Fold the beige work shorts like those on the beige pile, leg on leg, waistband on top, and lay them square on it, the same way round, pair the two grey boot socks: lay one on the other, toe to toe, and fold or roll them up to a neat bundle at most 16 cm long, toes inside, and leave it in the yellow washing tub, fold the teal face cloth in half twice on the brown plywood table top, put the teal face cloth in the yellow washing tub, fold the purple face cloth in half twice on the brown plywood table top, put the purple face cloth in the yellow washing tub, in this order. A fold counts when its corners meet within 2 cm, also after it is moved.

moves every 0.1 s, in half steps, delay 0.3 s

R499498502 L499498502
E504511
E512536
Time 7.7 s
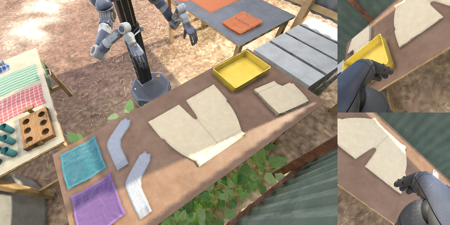C557 R435709497500600500557500418096t515488623i521606624m504606625r487607622l472604602e353700519 L522730573500600500443500582096t515512623i521394624m504394625r487393622l472396602e494733648

E523567
E530590
E532593
E525574
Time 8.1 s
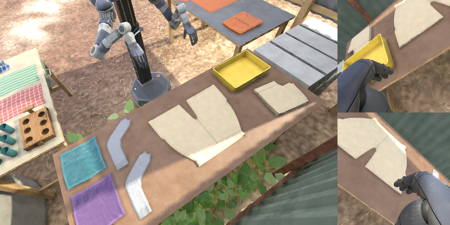C557 R435709497500600500557500418096t515488623i521606624m504606625r487607622l472604602e353700519 L522730573500600500443500582096t515512623i521394624m504394625r487393622l472396602e495733648

hold
hold
hold
hold
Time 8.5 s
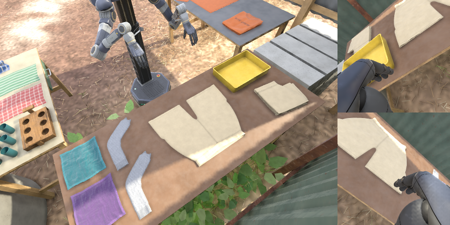C557 R435709497500600500557500418096t515488623i521606624m504606625r487607622l472604602e353700519 L522730573500600500443500582096t515512623i521394624m504394625r487393622l472396602e495733648

hold
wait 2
B501499501
B505495503
B510490506
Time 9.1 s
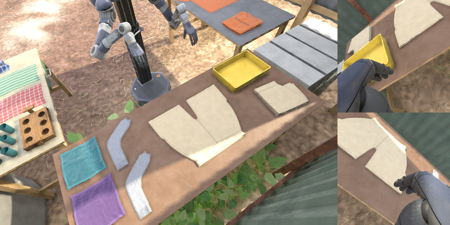C557 R435709497500600500557500418096t515488623i521606624m504606625r487607622l472604602e353700519 L522730573500600500443500582096t515512623i521394624m504394625r487393622l472396602e495733648

B516484510
B522479514
B528474518
L497500498 B532469520
